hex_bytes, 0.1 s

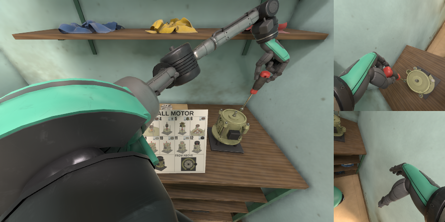R 420 104 -261, 0 100 0, 76 0 66, 96, tips 15 -12 123, 21 106 124, 4 106 125, -13 107 122, -28 104 102. L 382 202 452, -5 100 7, -88 -8 47, 14, tips 15 -26 124, 15 -66 125, 7 -45 63, -10 -43 56, -22 -42 51. Base. Head 57 39. Camera 585, 0 63 78, 100 1 0

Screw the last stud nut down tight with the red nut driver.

80080080080080080000080080080080080080080080080080080080080080080080180A79D80E7FE7D0FFF800800800800800800800800800800800800800800800800800800800800
